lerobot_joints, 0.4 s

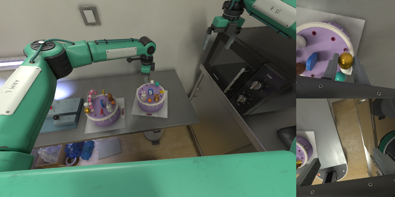R joints 104 51 -89 81 -83 103 -149, 653 -380 348, 0 1 -100, 0 -100 -1, 110. L joints 92 8 -101 73 95 -81 -36, 653 -34 152, 0 1 -100, 98 -17 0, 29. Torso joints 669. Base. Camera 132 -7 632, 61 -4 -79, -7 -100 0
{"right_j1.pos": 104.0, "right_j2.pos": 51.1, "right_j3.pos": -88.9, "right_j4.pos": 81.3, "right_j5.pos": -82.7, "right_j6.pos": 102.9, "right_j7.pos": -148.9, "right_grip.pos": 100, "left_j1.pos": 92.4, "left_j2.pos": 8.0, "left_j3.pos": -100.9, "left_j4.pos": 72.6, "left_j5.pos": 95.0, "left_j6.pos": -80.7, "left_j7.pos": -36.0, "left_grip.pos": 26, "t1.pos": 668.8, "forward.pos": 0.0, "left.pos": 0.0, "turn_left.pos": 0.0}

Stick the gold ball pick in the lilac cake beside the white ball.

{"right_j1.pos": 104.0, "right_j2.pos": 51.1, "right_j3.pos": -88.9, "right_j4.pos": 81.3, "right_j5.pos": -82.7, "right_j6.pos": 102.9, "right_j7.pos": -148.8, "right_grip.pos": 100, "left_j1.pos": 90.2, "left_j2.pos": 7.8, "left_j3.pos": -101.6, "left_j4.pos": 72.1, "left_j5.pos": 93.2, "left_j6.pos": -79.1, "left_j7.pos": -36.0, "left_grip.pos": 22, "t1.pos": 668.9, "forward.pos": 0.0, "left.pos": -0.1, "turn_left.pos": 0.0}
